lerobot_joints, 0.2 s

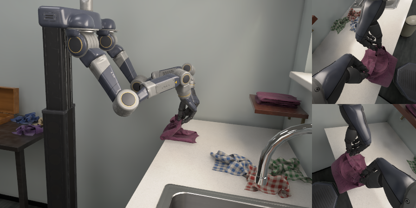R joints 16 46 -54 76 44 -83 16, 514 -22 1025, -36 6 -93, 84 45 -30, 0, tips 15 39 125, 21 54 126, 3 55 126, -13 47 122, -27 49 109. L joints 4 42 -18 67 33 -96 -25, 531 87 1025, -36 6 -93, -64 71 29, 0, tips 16 -44 124, 22 -54 127, 3 -52 125, -13 -47 122, -28 -49 109. Torso joints 756. Base. Camera 460 -1343 1442, -5 97 -25, 100 7 5
{"right_j1.pos": 16.3, "right_j2.pos": 46.0, "right_j3.pos": -53.5, "right_j4.pos": 76.3, "right_j5.pos": 43.6, "right_j6.pos": -82.6, "right_j7.pos": 15.9, "right_grip.pos": 0, "right_thumb_x.pos": 14.9, "right_thumb_y.pos": 39.5, "right_thumb_z.pos": 125.3, "right_index_x.pos": 20.9, "right_index_y.pos": 53.5, "right_index_z.pos": 126.5, "right_middle_x.pos": 2.7, "right_middle_y.pos": 54.7, "right_middle_z.pos": 125.9, "right_ring_x.pos": -12.9, "right_ring_y.pos": 47.1, "right_ring_z.pos": 122.0, "right_little_x.pos": -27.4, "right_little_y.pos": 48.7, "right_little_z.pos": 109.2, "left_j1.pos": 4.3, "left_j2.pos": 42.0, "left_j3.pos": -17.5, "left_j4.pos": 67.2, "left_j5.pos": 32.6, "left_j6.pos": -95.9, "left_j7.pos": -25.4, "left_grip.pos": 0, "left_thumb_x.pos": 15.7, "left_thumb_y.pos": -44.4, "left_thumb_z.pos": 124.1, "left_index_x.pos": 22.4, "left_index_y.pos": -54.4, "left_index_z.pos": 126.5, "left_middle_x.pos": 3.5, "left_middle_y.pos": -51.6, "left_middle_z.pos": 125.0, "left_ring_x.pos": -12.6, "left_ring_y.pos": -47.3, "left_ring_z.pos": 122.1, "left_little_x.pos": -27.7, "left_little_y.pos": -48.7, "left_little_z.pos": 109.3, "t1.pos": 755.7, "forward.pos": 0.0, "left.pos": 0.0, "turn_left.pos": 0.0}

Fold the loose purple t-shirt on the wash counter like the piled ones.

{"right_j1.pos": 14.3, "right_j2.pos": 47.6, "right_j3.pos": -51.9, "right_j4.pos": 68.1, "right_j5.pos": 46.8, "right_j6.pos": -80.5, "right_j7.pos": 12.0, "right_grip.pos": 0, "right_thumb_x.pos": 20.4, "right_thumb_y.pos": 81.8, "right_thumb_z.pos": 100.8, "right_index_x.pos": 18.4, "right_index_y.pos": 28.3, "right_index_z.pos": 114.4, "right_middle_x.pos": 4.6, "right_middle_y.pos": 41.8, "right_middle_z.pos": 119.3, "right_ring_x.pos": -12.8, "right_ring_y.pos": 47.4, "right_ring_z.pos": 122.0, "right_little_x.pos": -27.3, "right_little_y.pos": 48.7, "right_little_z.pos": 109.2, "left_j1.pos": 2.8, "left_j2.pos": 45.7, "left_j3.pos": -17.3, "left_j4.pos": 57.5, "left_j5.pos": 33.2, "left_j6.pos": -93.0, "left_j7.pos": -26.9, "left_grip.pos": 0, "left_thumb_x.pos": 20.6, "left_thumb_y.pos": -82.4, "left_thumb_z.pos": 101.3, "left_index_x.pos": 18.6, "left_index_y.pos": -29.7, "left_index_z.pos": 114.4, "left_middle_x.pos": 4.8, "left_middle_y.pos": -40.9, "left_middle_z.pos": 119.1, "left_ring_x.pos": -12.6, "left_ring_y.pos": -47.2, "left_ring_z.pos": 122.1, "left_little_x.pos": -27.7, "left_little_y.pos": -49.6, "left_little_z.pos": 109.2, "t1.pos": 755.7, "forward.pos": 0.0, "left.pos": 0.0, "turn_left.pos": 0.0}
